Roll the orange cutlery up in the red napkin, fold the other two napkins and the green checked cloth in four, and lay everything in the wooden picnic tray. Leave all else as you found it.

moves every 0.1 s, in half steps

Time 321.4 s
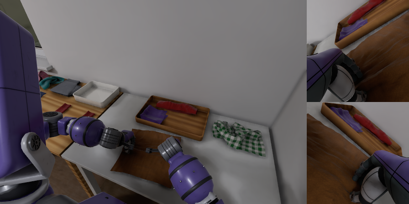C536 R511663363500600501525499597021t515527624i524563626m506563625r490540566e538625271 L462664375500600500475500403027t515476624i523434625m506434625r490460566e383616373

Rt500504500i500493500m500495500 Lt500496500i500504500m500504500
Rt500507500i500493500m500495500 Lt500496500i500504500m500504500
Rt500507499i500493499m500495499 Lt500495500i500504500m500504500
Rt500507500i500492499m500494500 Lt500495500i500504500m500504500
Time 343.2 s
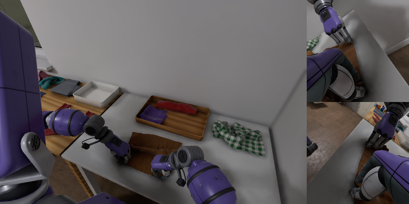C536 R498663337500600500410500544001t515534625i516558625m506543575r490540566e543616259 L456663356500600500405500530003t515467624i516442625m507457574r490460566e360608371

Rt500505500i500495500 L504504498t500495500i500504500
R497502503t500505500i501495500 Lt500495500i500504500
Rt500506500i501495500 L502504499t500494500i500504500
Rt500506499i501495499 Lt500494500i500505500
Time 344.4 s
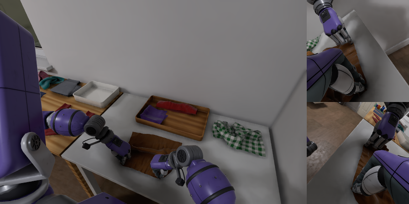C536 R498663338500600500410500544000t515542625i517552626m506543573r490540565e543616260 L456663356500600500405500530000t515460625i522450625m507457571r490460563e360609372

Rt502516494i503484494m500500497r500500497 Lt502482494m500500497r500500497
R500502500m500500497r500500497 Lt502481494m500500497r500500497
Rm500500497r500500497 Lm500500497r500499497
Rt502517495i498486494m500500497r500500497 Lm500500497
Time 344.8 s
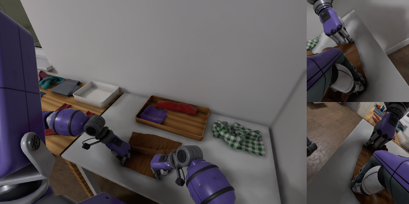C536 R498664337500600500410500544000t514543624i523549625m506543569r490540561e543616260 L456663356500600500405500530000t514459625i522450625m507457567r490459559e360609372

Ri497486494m500500497r500500497 Lm500500497r500499498
Rt503515495m500500497r500501497 Lt503482494i498515493m500500497r500499498
Rm500500497r500501497 Lm500499498
Rt505512496m500500497 Li500516493r500499499
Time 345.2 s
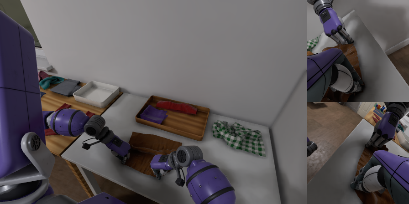C536 R498664337500600500410500544000t511549623i522545624m506544567r490541557e543616260 L456663356500600500405500530000t509458625i517449625m507456564r490458556e360609372

Rm500500497r500501498 Lm500499499
Rm500500497
Rt505514495i498489494m500500497r500501499
Rm500500497r500501500
Ri499488494
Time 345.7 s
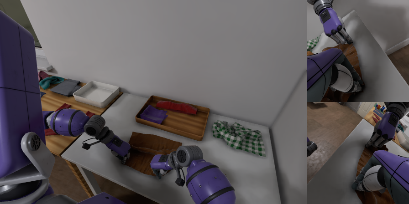C536 R498664337500600500410500544000t508549623i519545623m506546565r490543556e543616260 L456663356500600500405500530000t509458625i517449625m507455563r490457556e360609372

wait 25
R500498500 L498502501
R500496500501500502500 L498500501499500498500
R500492500 L498494501499502498500
R502488499501500502500 L501488502499504498500e497488503
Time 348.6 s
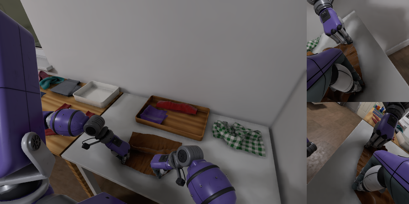C536 R498663337499600500410499544000t508549623i519545623m506546565r490543556e543616259 L456663356501600499405501531000t509458625i517449625m507455563r490457556e360609371

R502482499502498504500 L499482503498504496500
R503478501502498504500 L499478503498504496500
R503474501502498506500 L497472503498504494500
R504470500503498507500 L497470503497504493500
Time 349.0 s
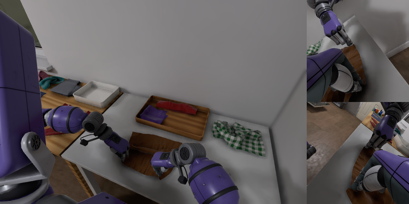C536 R498658338496600502410495543000t508549623i519545623m506546565r490543556e543614259 L456658357504600498406505534000t509458625i517449625m507455563r490457556e358606372

R506468500503498507500 L497468503497506493500
R506468500504498509500t507494501i498506502m500498500r500499502 L496468506496506491500
R506472500504498509500t506494501i499506502m500498504r500498505 L496472506496504491500
R506478500503500507500m500498506r500498506 L497478503498502494500
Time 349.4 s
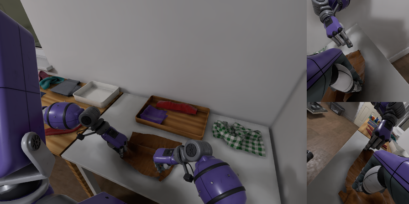C536 R499651338489599505410488541000t508547623i518546624m506545566r490542558e544612257 L455652357511599496408512537000t509457625i517450625m507455563r490457556e355604371

R504484500502500504500t506500500i501502501m500499506r500499506 L499484503498502496500
R502490499t506501500i501501501m500500502r500500502 L499490503
Rt505500500m500500499r500500499
Rt505496501i500505502m500500499r500500499
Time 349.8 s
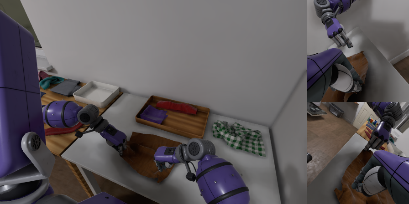C536 R500649337488599505410487541000t509547622i519545624m506544570r490541562e544611257 L455649358512599495408513538000t509457625i517450625m507455563r490457556e354604371

Rt505499500i501502501
Rt504497501i500504502m500500499
Rt504497501i500505501m500500501r500500501
Rt503497501m500500502r500500502
R500500500501500502500
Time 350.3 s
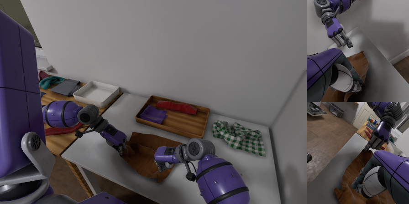C536 R500649337488599505410486541000t509545622i519545624m506544571r490541564e544611257 L455649358512599495408513538000t509457625i517450625m507455563r490457556e354604371

Ri501505502
hold
hold
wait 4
Ri501504501
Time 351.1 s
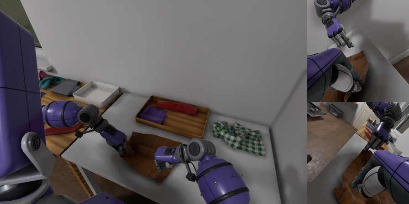C536 R500649337487599506410486541000t509545622i520546624m506544572r490541564e544611257 L455649358512599495408513538000t509457625i517450625m507455563r490457556e354604371

Rt502498500r500500499
hold
Rt502499500
Rt502500500i501504501m500500499r500500499
Ri502505502
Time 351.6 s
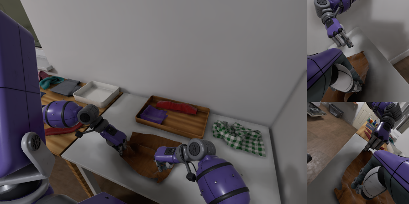C536 R500649337487599506410486541000t509545621i521545624m506544572r490541563e544611257 L455649358512599495408513538000t509457625i517450625m507455563r490457556e354604371

Rt501495502i500517505m500499507
Rt498473505i503534506m499507530r500500501
Rt500453503i504549500m499533548r500500502
Rt503456500i504544496m500557542r500500503
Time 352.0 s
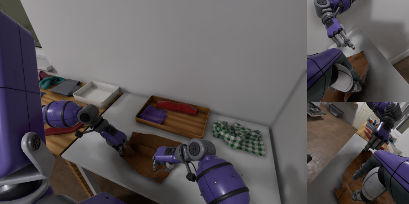C536 R500649337487599506410486541030t508520626i524579629m505551604r490541564e544611257 L455649358512599495408513538000t509457625i517450625m507455563r490457556e354604371

Rt505467496i502527495m501549522
Ri500512497m501531505
Rt502492498m501513500
hold
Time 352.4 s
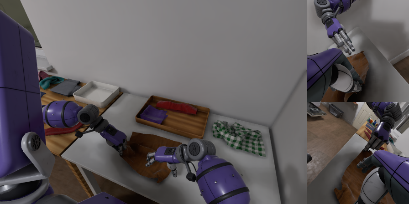C536 R500649337487599506410486541096t513488623i525605624m506604626r490541566e544611257 L455649358512599495408513538000t509457625i517450625m507455563r490457556e354604371

Rt501500500
Ri499501500
hold
Rt501500501
Ri499500500
